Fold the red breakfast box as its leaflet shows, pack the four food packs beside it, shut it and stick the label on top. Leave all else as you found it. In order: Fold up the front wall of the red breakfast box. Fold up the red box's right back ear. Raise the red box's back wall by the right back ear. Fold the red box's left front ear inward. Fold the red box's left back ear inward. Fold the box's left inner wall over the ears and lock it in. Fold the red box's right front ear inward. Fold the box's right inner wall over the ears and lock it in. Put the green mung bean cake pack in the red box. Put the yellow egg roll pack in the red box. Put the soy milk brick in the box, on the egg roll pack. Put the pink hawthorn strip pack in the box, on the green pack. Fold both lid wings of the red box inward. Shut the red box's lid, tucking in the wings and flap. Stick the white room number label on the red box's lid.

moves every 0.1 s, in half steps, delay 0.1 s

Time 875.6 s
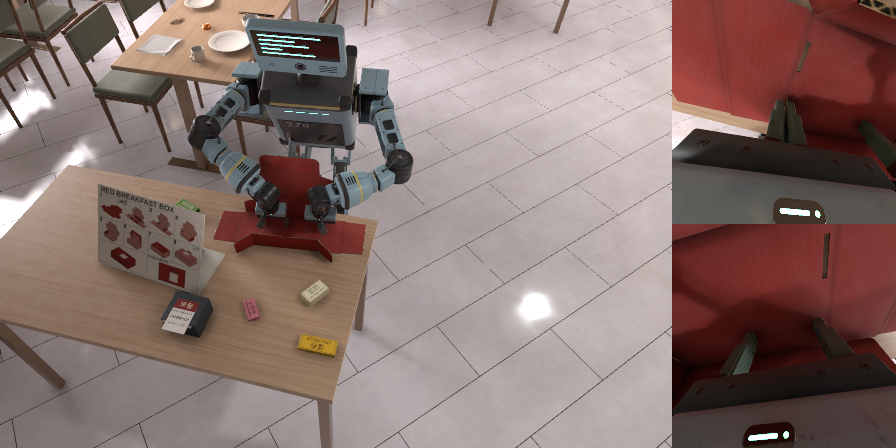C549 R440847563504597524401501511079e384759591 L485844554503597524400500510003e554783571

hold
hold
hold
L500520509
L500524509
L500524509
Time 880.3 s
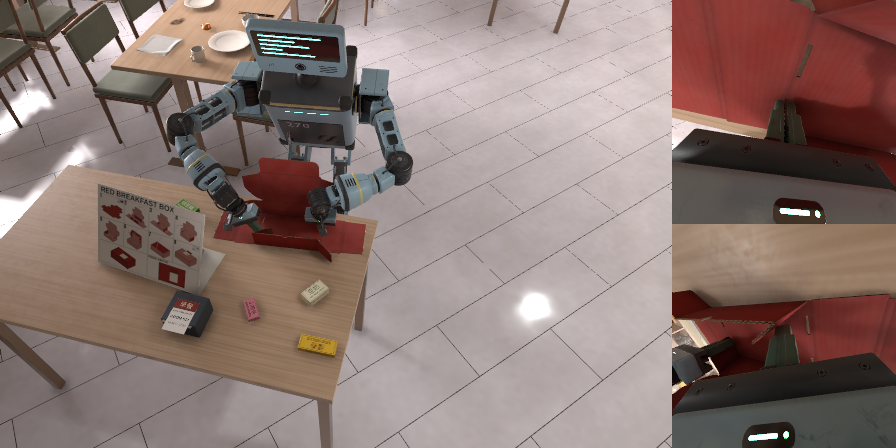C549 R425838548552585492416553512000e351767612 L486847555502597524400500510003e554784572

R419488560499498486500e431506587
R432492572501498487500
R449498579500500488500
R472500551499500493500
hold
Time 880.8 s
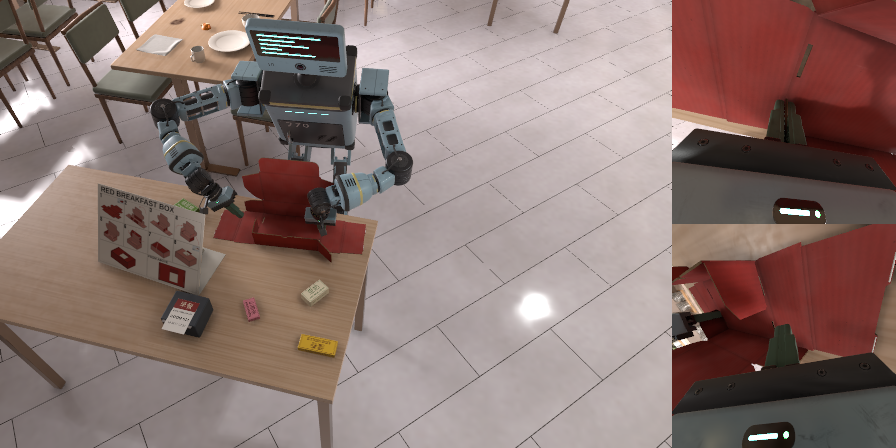C549 R406835567562578490423562511000e336769635 L486847555502597524400500510003e554784572

R501502498
L500526504
hold
L500524504
R498502495
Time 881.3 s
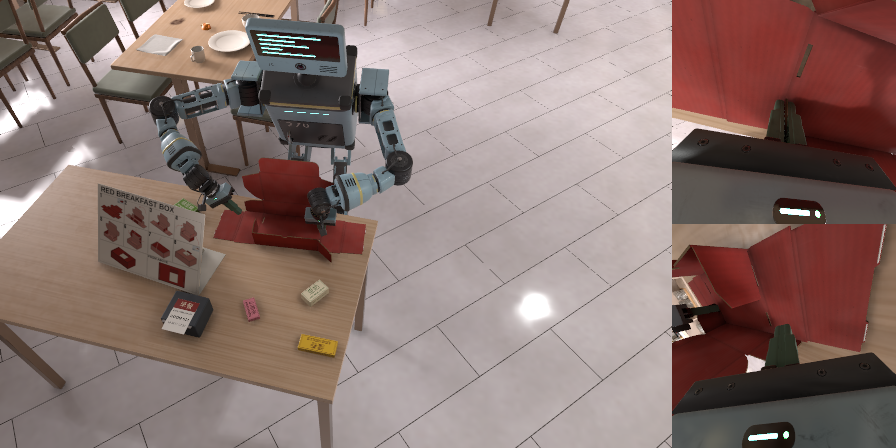C549 R406835567562578491423562511000e336769635 L486847555503597524400500510003e554784572

R498504495
hold
hold
hold
R484508537499500490500
R473516577498500478500
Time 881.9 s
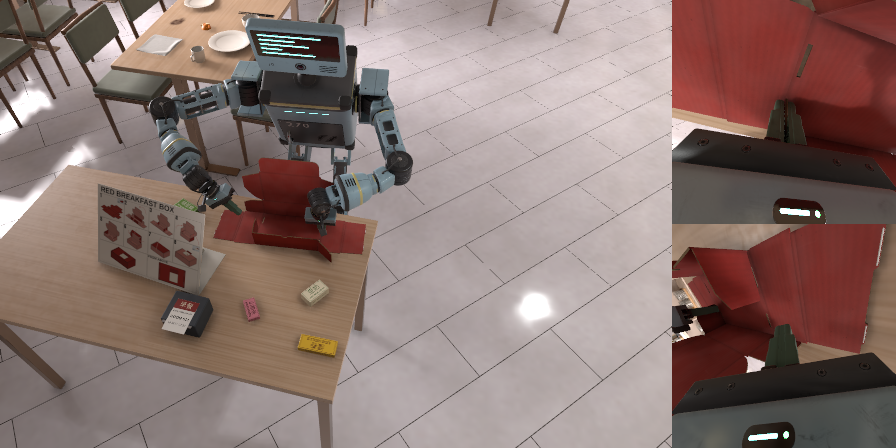C549 R406835568563577491423563510000e334771638 L486847555503597524400500510003e554784572

R488520596498500471500e472516592
R516520587497500469500e483512573
R545514546498500474500e495524529
R563510505499500481500e506538490
R557508472498500487500
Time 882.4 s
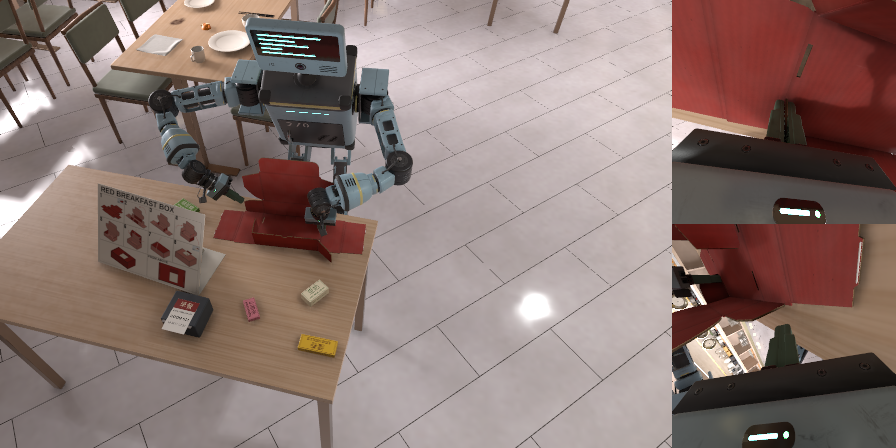C549 R410840587579560489440580509000e331777651 L486847555503597524400500510003e554784572

R535504453499500490500
R517500436e518532455
R513502427e522536453
R528504429e527538447
R546502438e531538449
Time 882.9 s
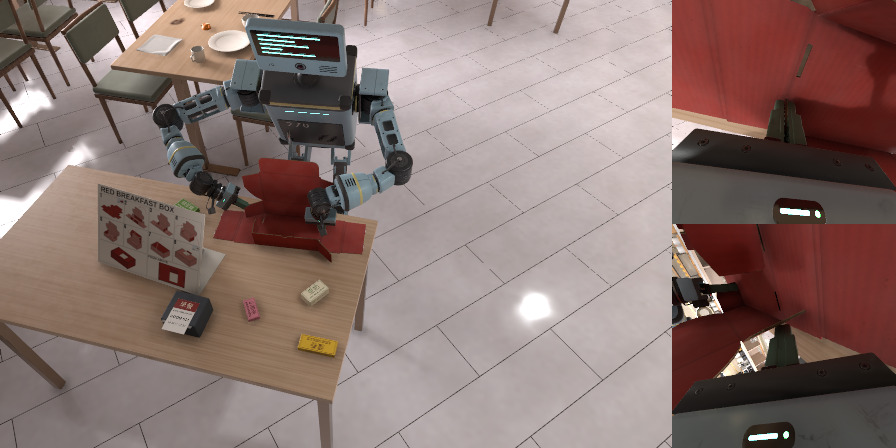C549 R418840572582556489445583508000e336786638 L485847555503597524400500510003e554784572

R559500460
R568500481
R565502506
R555502524
R542502528
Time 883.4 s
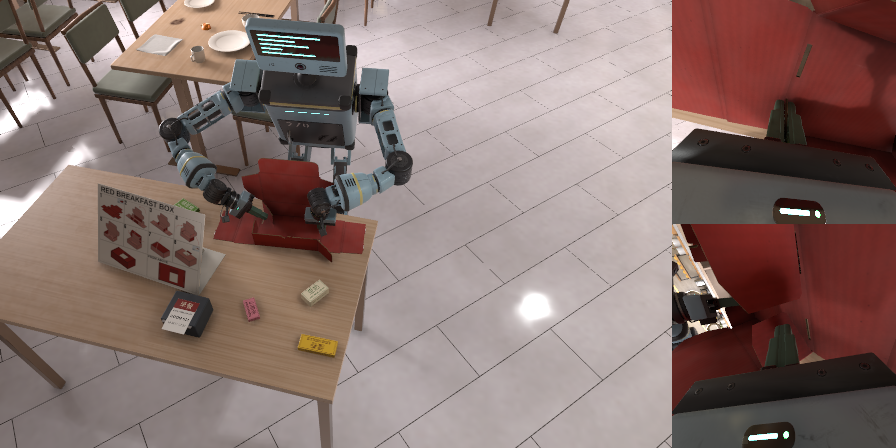C549 R434840567582556489445583508000e342791629 L485847555502597524400500510003e554784572

R528500520
R493502501e496492503
R456500485 L503524504
R421494486
R404488499501500503511
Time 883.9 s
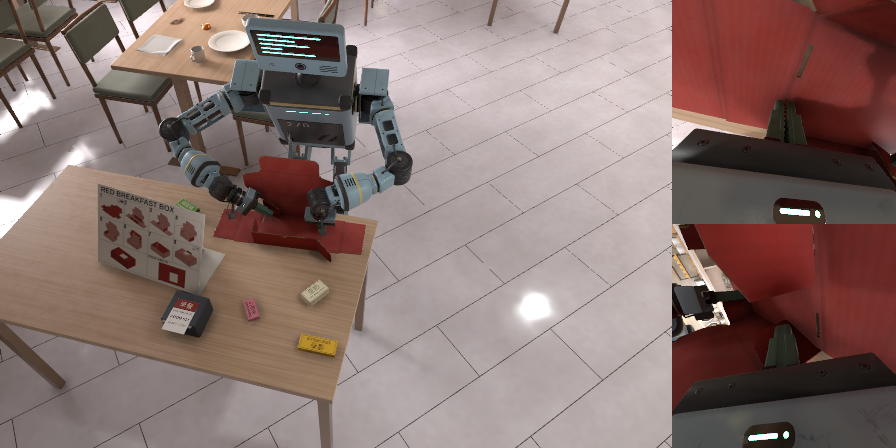C549 R432840568582555489445583508000e340789633 L485847555502597523401500510003e554784572

R402474512501500514500
R409464520505500528524e470444541
R413458516507500541500e478436527
R418456507508498552522
R428462499509498558500
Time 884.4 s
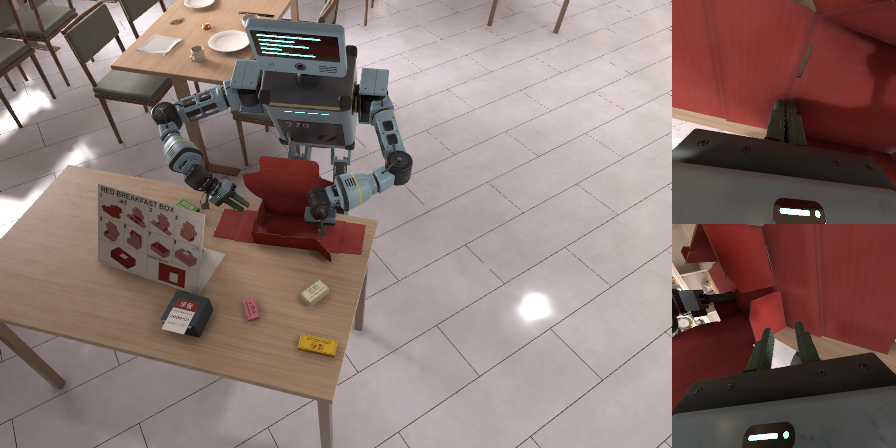C549 R404830573563578491423563511044e333776642 L485847555503597523401500510003e554784572

R439474491509500558517
R453488481509500558500
R464502473508500555510
R475518470506500547500
R483536472505498537500
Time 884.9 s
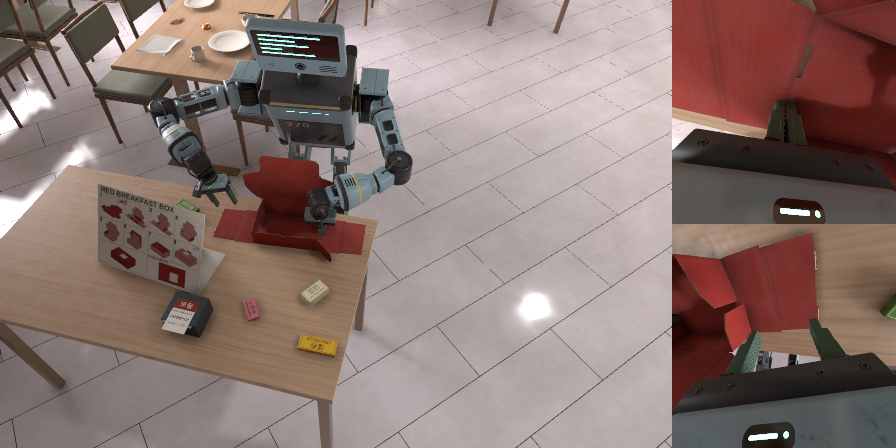C549 R392828568518598498403518514071e338770631 L485847555502597523401500510003e554784572

R489558475504498523500e522506460
R493574480500500512500
R495568484
R500552488
R499528493500500500500
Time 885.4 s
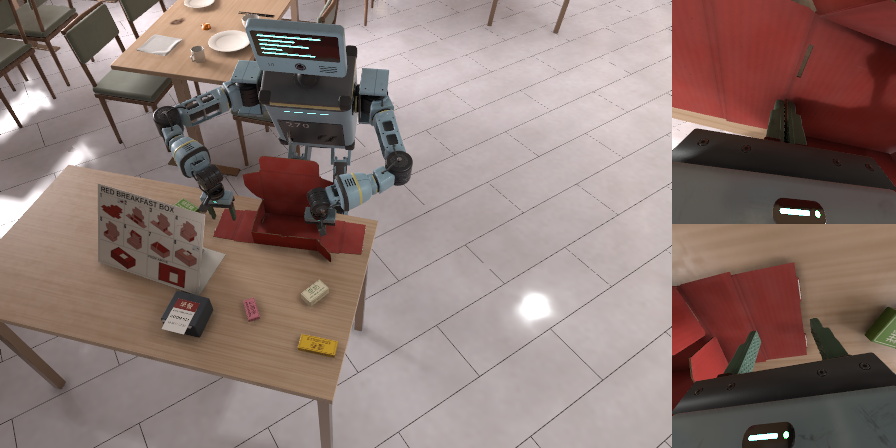C549 R390843564507600499401507514071e342775624 L485847555503597523401500510003e554784572

R500510496
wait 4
R501500498
hold
hold
hold
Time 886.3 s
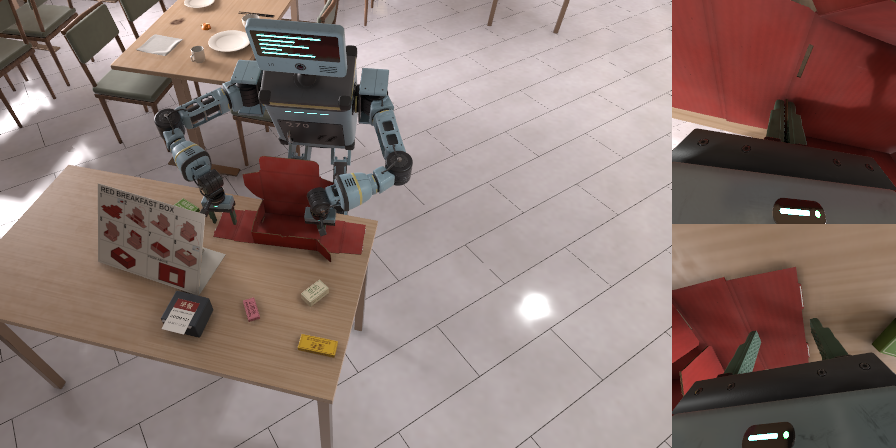C549 R391845563507600499401507514071e342775623 L485847555503597523401500510003e554784572

R501502503
R500502509500502500500
R499502511500504500500
R499500511
R500500504500502500500
R500502500
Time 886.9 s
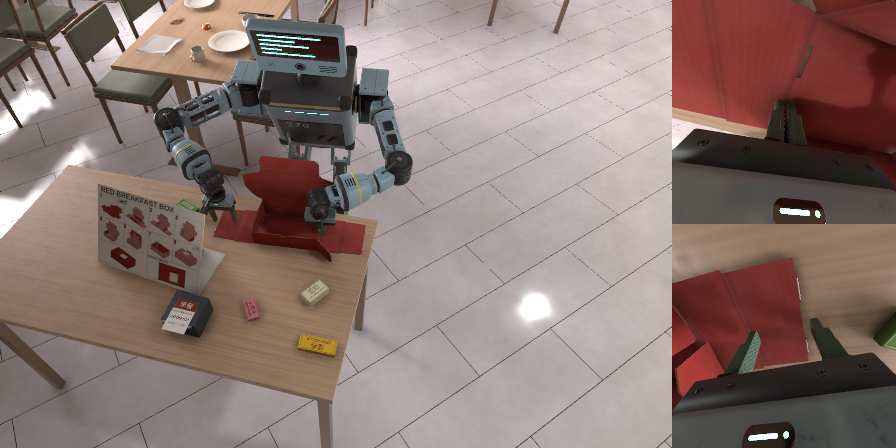C549 R391845566507600499402507516071e341775625 L485847555503597523401500510003e554784572

hold
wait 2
R499504497
R499508497
R499510497
R501510498
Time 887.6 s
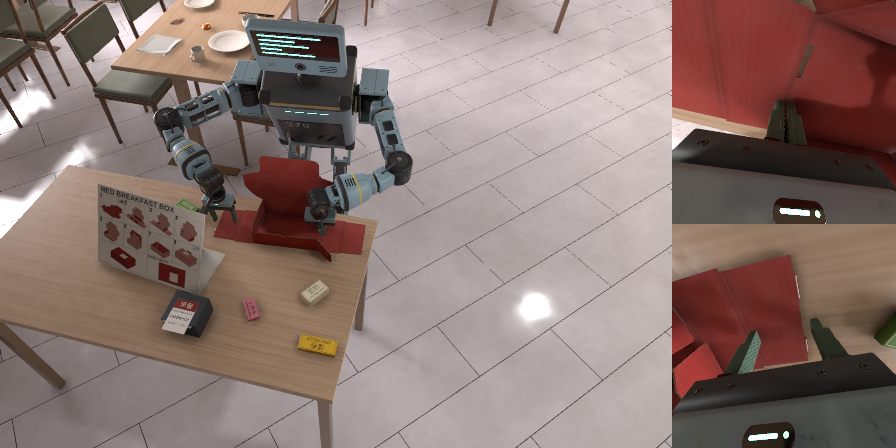C549 R391846566507600499402507516071e341776625 L485847555502597523401500510003e554784572

R501510498
R501512498
R501502498
hold
hold
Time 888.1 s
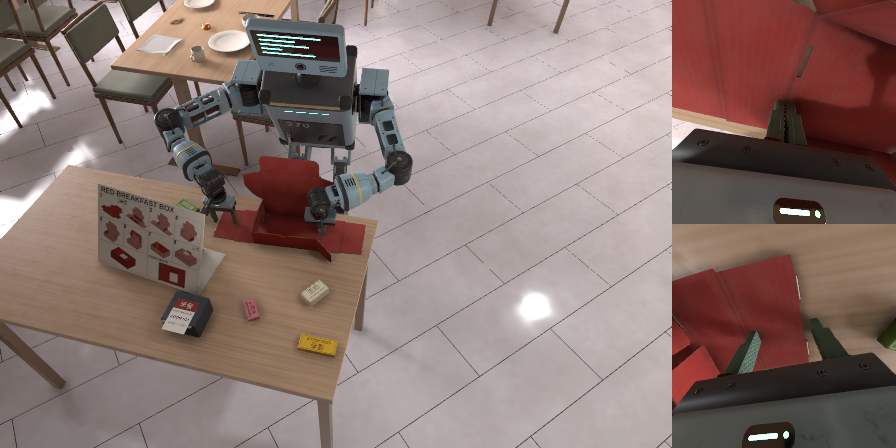C549 R391847566507600499402507516071e341776625 L485847555502597523401500510003e554784572

hold
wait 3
R506502497
R518504496
R522506494 L503526504
R516504495
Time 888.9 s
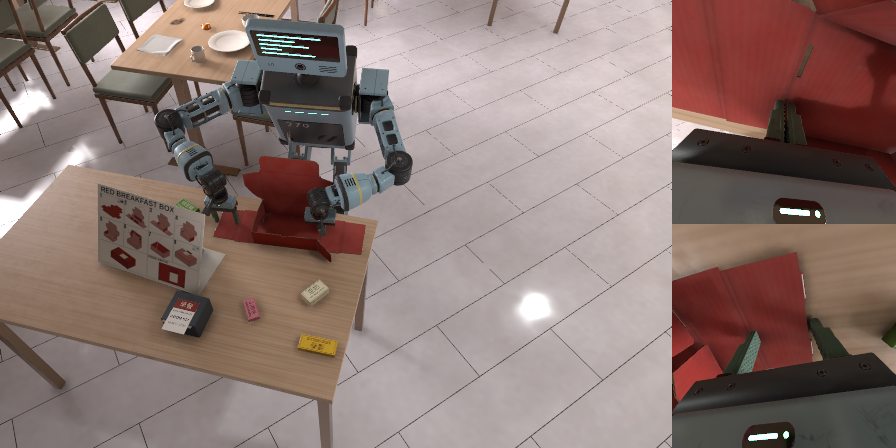C549 R393847566506600499402506517072e342777623 L485847555503597523401500510003e554784572

hold
R508504498
L503524504
R509504496
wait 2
R511502497
R511498497
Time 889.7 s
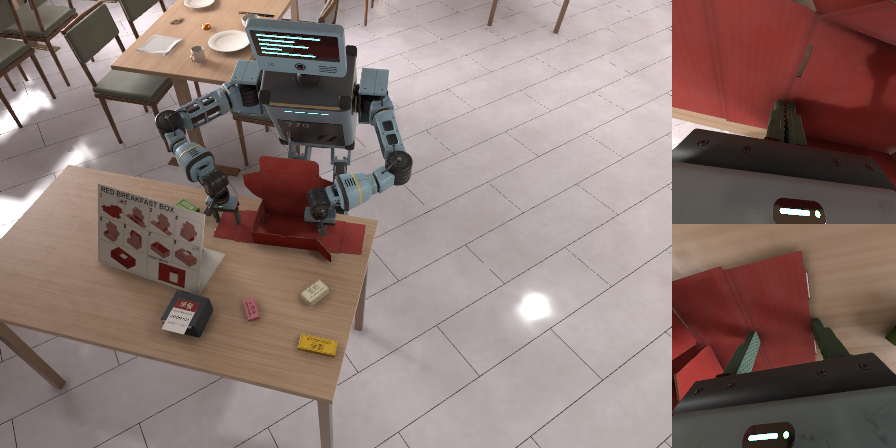C549 R393847566505600499402505517073e343777623 L485847555503597523401500510003e554784572

R511494497
R511492497
R511490497
R511488497
R512486495
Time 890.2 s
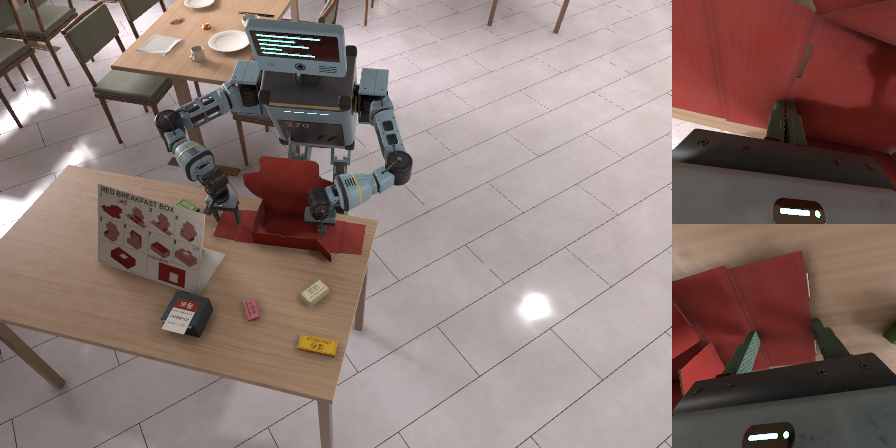C549 R393845566506600499402506516073e343776623 L485847555503597523401500510003e554784572

R514484496
R516480495
R516478495
R519476495
R524474495
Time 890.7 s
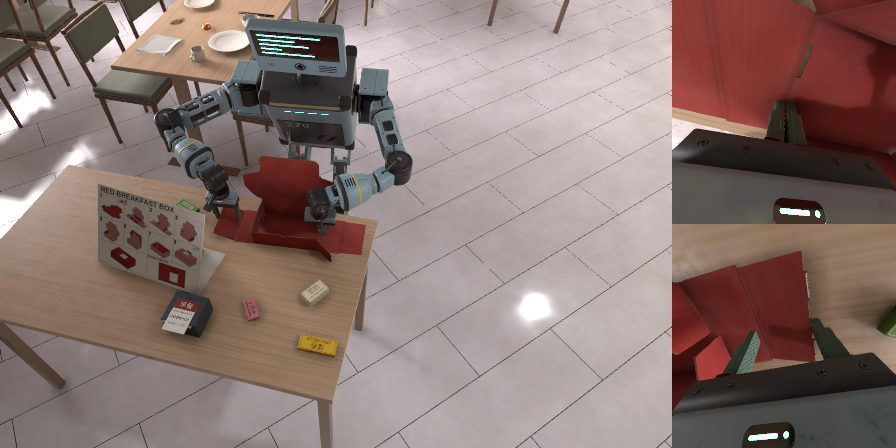C549 R395839565506600499402506517073e343774622 L485847555503597523401500510003e554784572

R529472493
R536470493
R542472491
R547476489
R549482490e523490471
